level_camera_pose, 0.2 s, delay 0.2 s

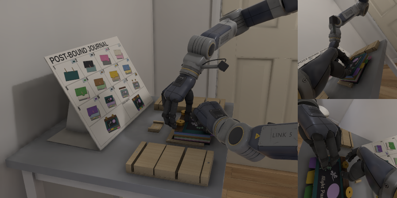R 84 361 790, 1 100 1, -75 1 -67, 44, tips 17 18 124, 22 78 126, 6 75 125, -10 41 66, -22 39 60. L 154 359 753, -18 70 69, 19 72 -67, 11, tips 16 -35 124, 23 -61 125, 6 -60 125, -10 -40 66, -21 -39 60. Base. Camera 414, -1 34 94, 100 3 0
R521590448501600501425501433044t500500500i500500500m500500500r500500500l500500500 L539590438482570569519572433011t500500500i500500500m500500500r500500500l500500500 B500500500

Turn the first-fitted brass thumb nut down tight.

R521590447500600501472501404029t499512498i501494499m500496500r500500498l501500498 L538592438481571568519571432034t496524503i500500501m500500501r500500499l500500501
